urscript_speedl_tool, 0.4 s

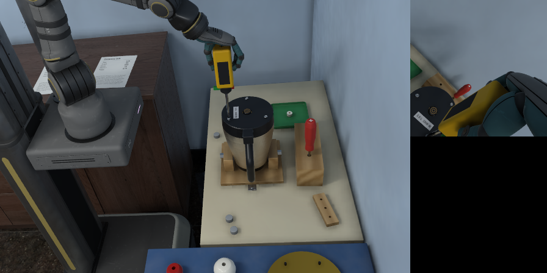R -26 579 886, 1 100 1, 100 -1 -5, 36, tips 12 12 104, 17 60 105, 4 61 105. Base. Camera 952, -9 67 74, 99 13 0

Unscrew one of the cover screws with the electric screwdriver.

speedl(in_tool([0.000, 0.000, 0.000, 0.00, 0.00, 0.00]), a=5)
rq_move(188)
set_thumb([0.000, 0.000, 0.000])
set_index([0.000, 0.000, 0.000])
set_middle([0.000, 0.000, 0.000])
set_base([0.000, 0.000, 0.000])
